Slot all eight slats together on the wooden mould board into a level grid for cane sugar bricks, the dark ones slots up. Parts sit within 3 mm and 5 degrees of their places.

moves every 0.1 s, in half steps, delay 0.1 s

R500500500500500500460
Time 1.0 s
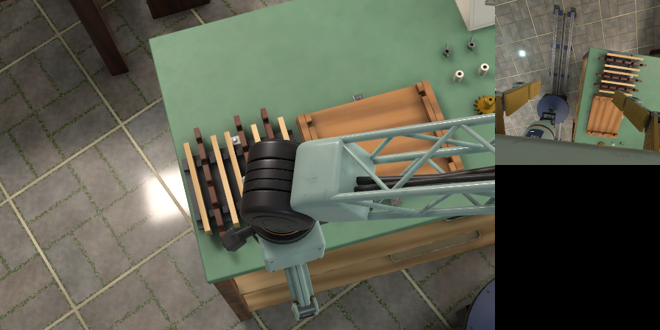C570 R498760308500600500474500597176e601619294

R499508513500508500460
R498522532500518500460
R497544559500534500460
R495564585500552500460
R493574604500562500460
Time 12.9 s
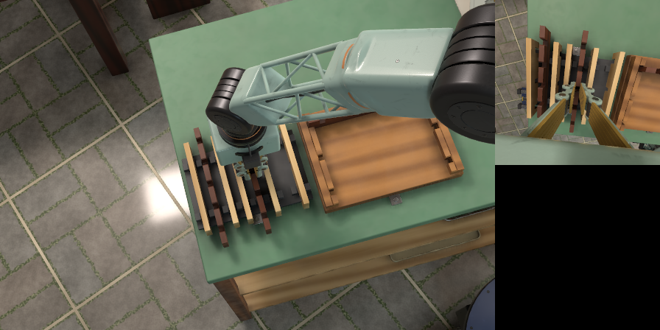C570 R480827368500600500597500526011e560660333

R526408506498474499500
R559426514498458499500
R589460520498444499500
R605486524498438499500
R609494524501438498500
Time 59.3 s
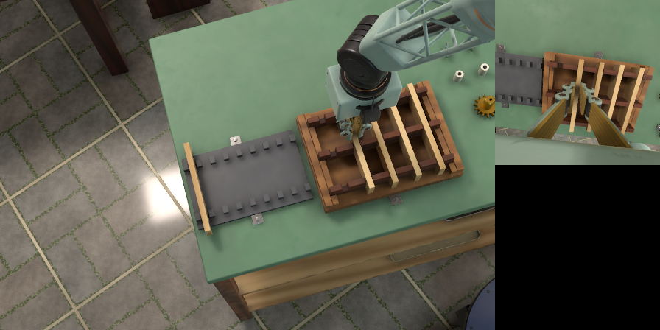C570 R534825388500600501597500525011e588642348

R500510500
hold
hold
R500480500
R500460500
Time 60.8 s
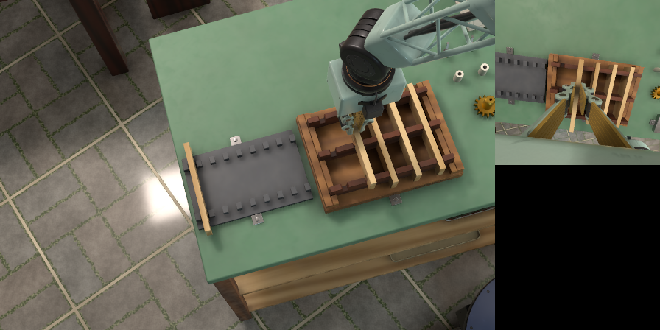C570 R535815387499600504597500525011e593636343

hold
hold
hold
R500504500
R501508498502500501500
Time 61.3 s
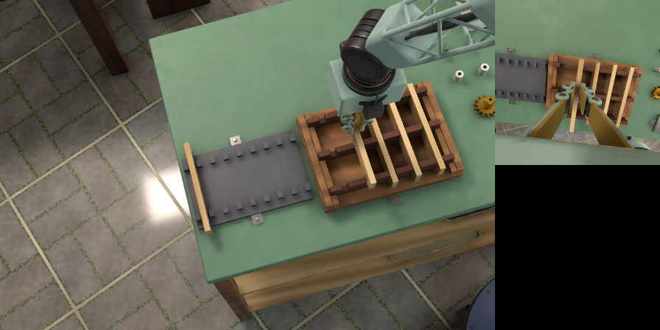C570 R535815387499600504597500525011e593636343

R501512498
R501510498
R500510500
R499510502
R499512502
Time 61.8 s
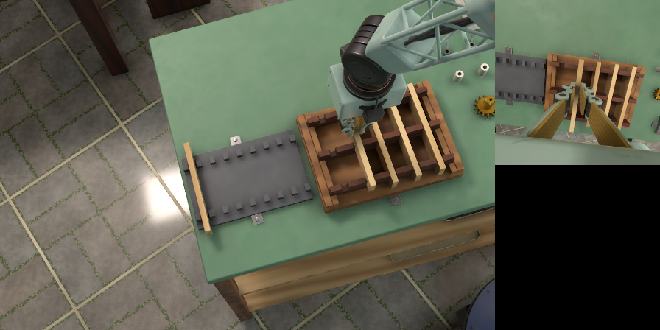C570 R535818387499600505597500525011e591637344

R500512500
R500510500
R500510500
R500510500
R500512500
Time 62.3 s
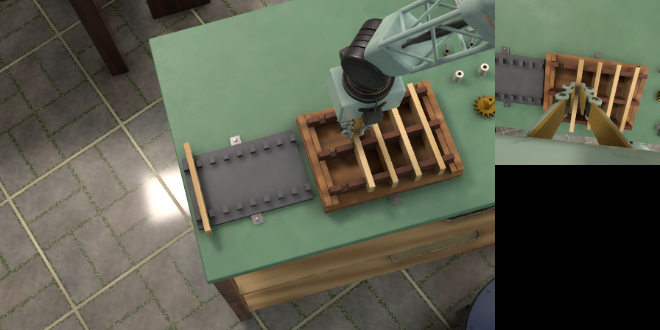C570 R535821387499600505597500525011e590639345

R500512500
R500512500
R500510500
R500510500
R500512500
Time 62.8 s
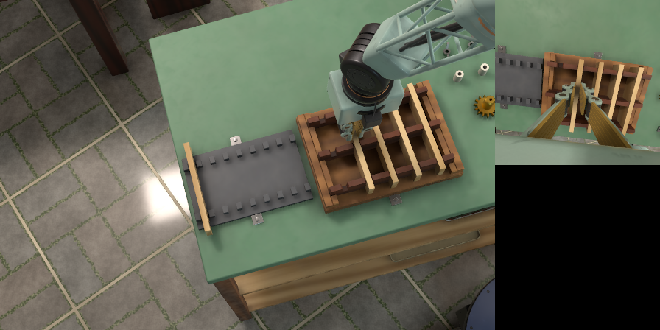C570 R535824387498600505597500525011e588640346

R501512498
R501510498
R501506498502500501500
hold
hold
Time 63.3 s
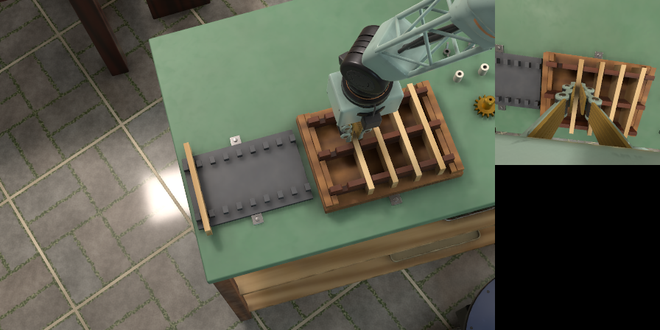C570 R535826387498600505597500525011e587642347

R501480498
R501460498
R501460498
R500480500
R499488502
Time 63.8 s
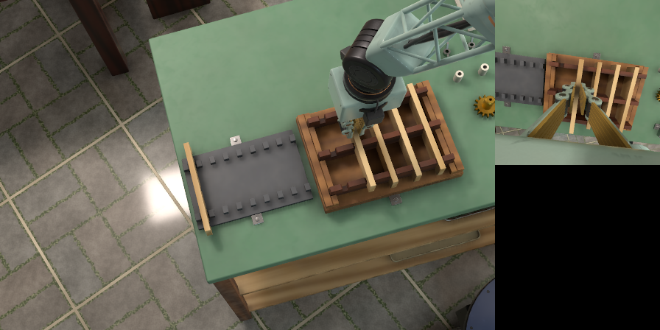C570 R535820387498600505597500525011e591638344

R500486500500500500500
R500486500502500501500
R498488499
R500486500
R500488500
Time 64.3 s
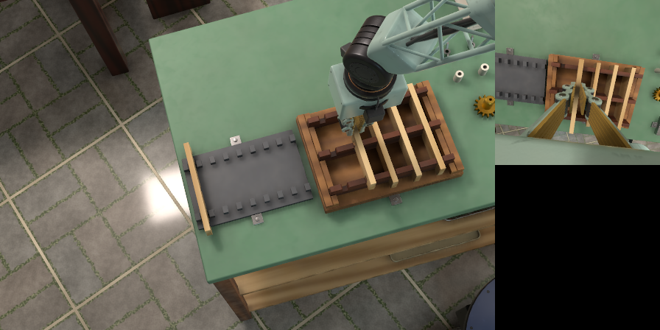C570 R535816387498600506597500525011e593636342

R500492500
hold
hold
hold
R500504500502500501500
R500508500
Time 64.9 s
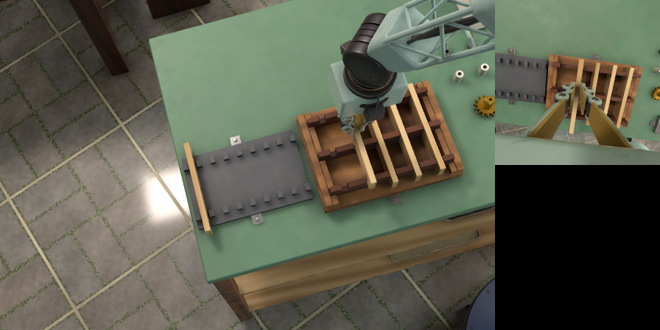C570 R535815387498600506597500525011e593635342

R500512500502500501500
R502512501
R502512501
R500510500
R500510500
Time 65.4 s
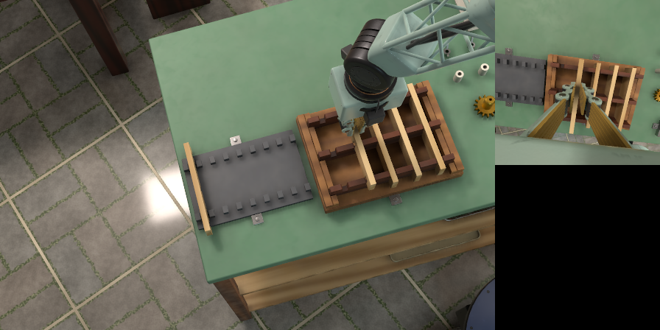C570 R535818387498600507597500525011e592637343

R500510500
R500512500
R501512498
R501510498
R500510500
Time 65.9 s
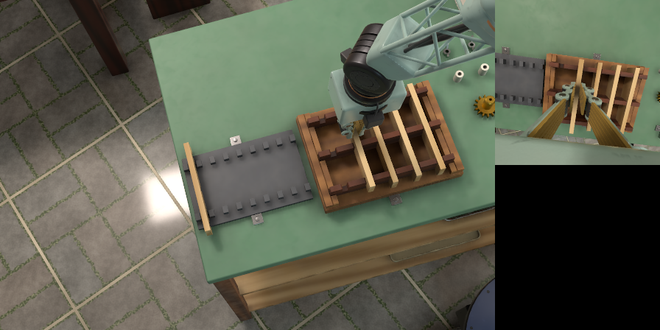C570 R535822387498600507597500525011e590638344

R500512500
R500512500
R500512500
R500510500
R500510500
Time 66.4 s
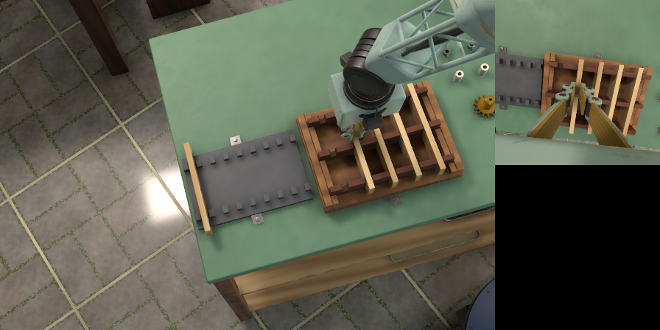C570 R535825387498600507597500525011e588640345

R500510500
R500510500
hold
hold
R500480500
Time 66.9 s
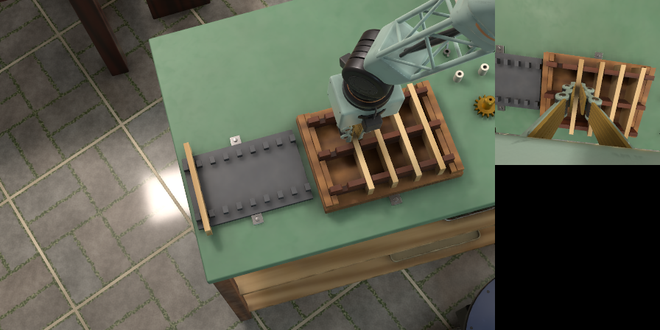C570 R535826387498600507597501525011e587641346

R500460500
R501460498
R500480500
R500490500501500498500
R500486500
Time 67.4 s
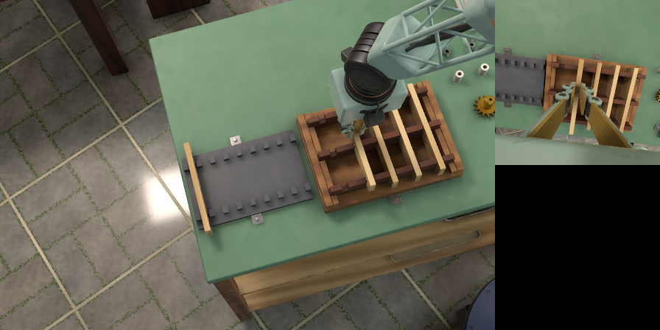C570 R535819387498600507597500525011e591637343

R498486499502500501500
R500488500
R500488500
R500488500
R500492500
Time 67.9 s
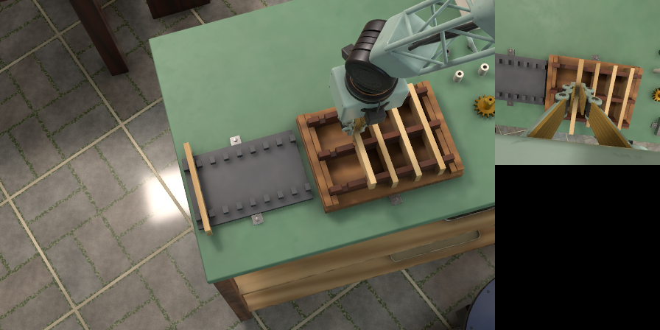C570 R535816387497600508597500526011e593635341

hold
hold
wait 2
R500504500502500501500
R500508500
R500510500502500501500
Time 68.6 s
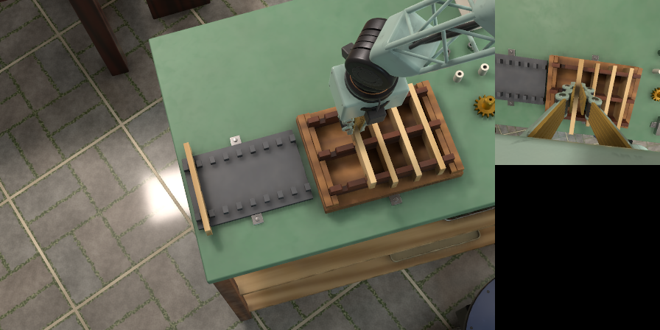C570 R535816387497600509597500525011e593635341

R500510500
R500512500
R500512500
R500512500
R500510500
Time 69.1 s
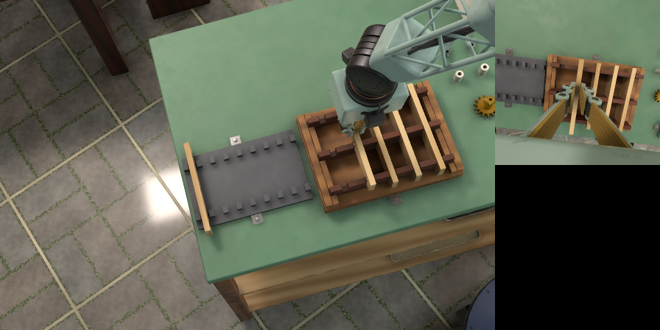C570 R535819387497600509597500525011e591637342

R500510500
R500510500
R500512500
R500512500
R500510500
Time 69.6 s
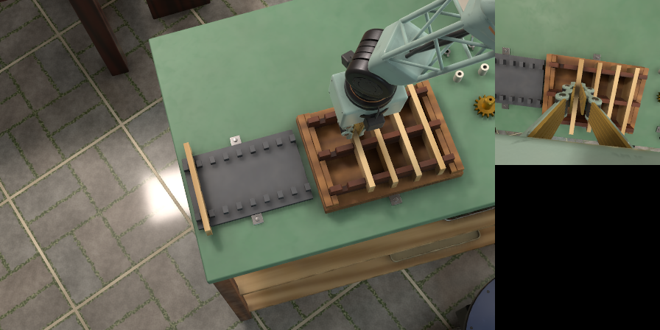C570 R535822387497600509597500525011e589639343

R500510500
R500512500
R500512500
R500512500
R500510500
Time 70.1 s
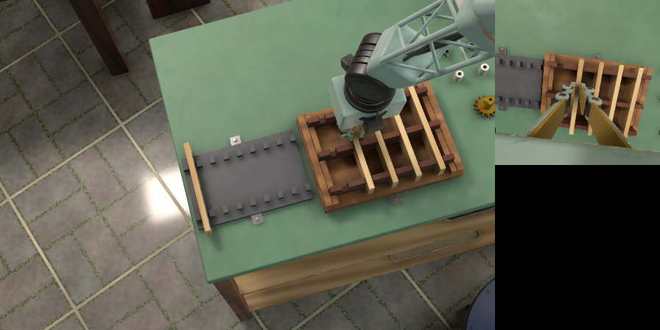C570 R535825387497600509597500525011e588640344

R500508500
hold
hold
R501480498
R501462498
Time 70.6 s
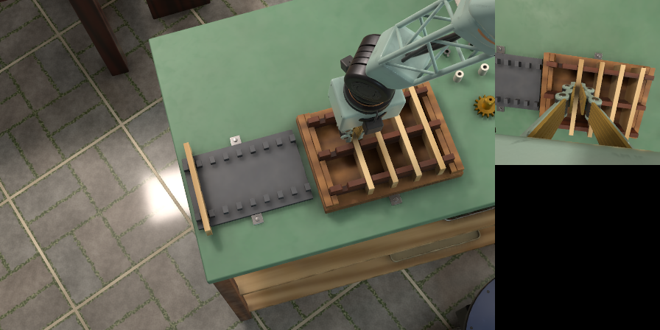C570 R535826387497600509597501525011e587641345

R501462498
R500480500501500498500
R499488502
R500486500
R498486499
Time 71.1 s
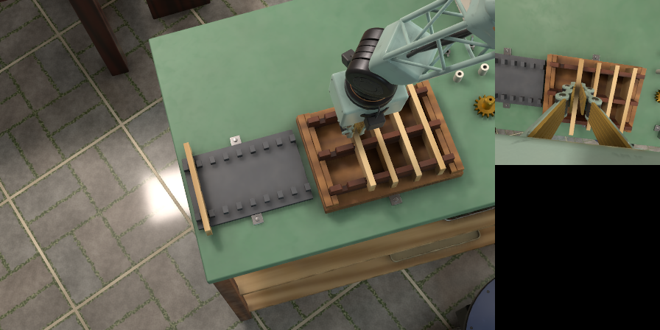C570 R535819387497599510597500526011e591637342

R498486499502500501500
R500486500
R500488500
R500492500
hold
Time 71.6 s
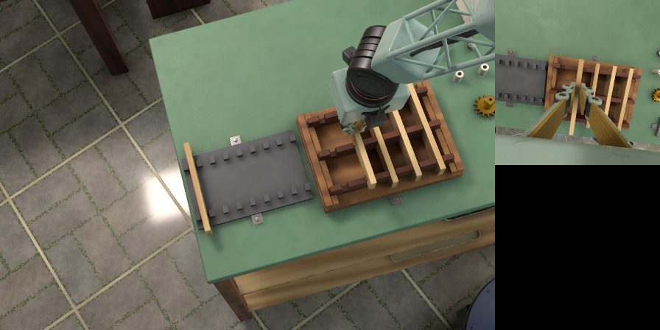C570 R535815387497599511597500526011e593634340

hold
hold
R500504500
R500508500502500501500
R500512500
R500512500
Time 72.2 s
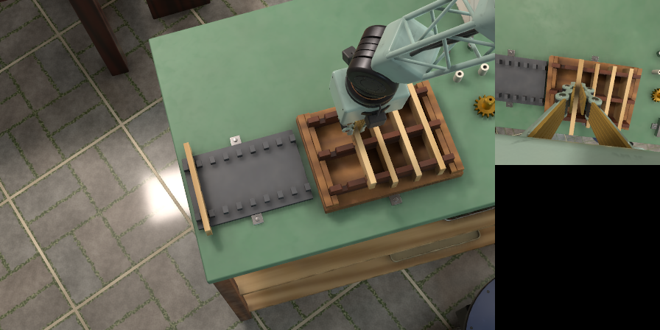C570 R535816387497599512597500526011e592635340

R500512500
R500510500
R500510500
R500512500
R501512498
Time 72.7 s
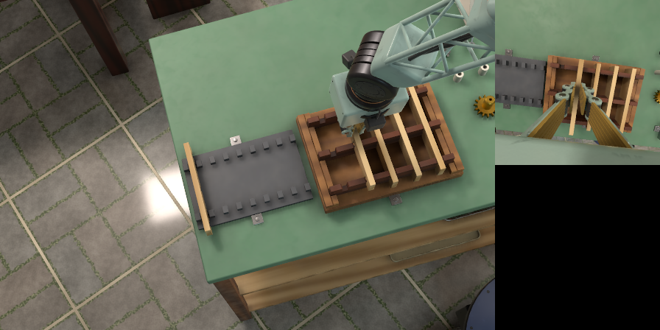C570 R535820387497599512597500526011e591637341

R501512498
R500510500
R500510500
R500510500
R500512500
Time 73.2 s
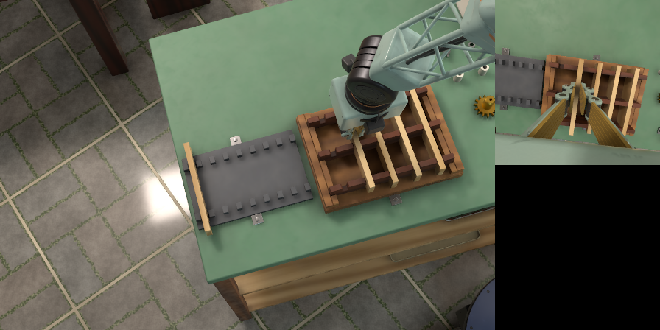C570 R535822387497599512597500526011e589638342

R500512500
R500512500
R500512500
R500512500
R500508500
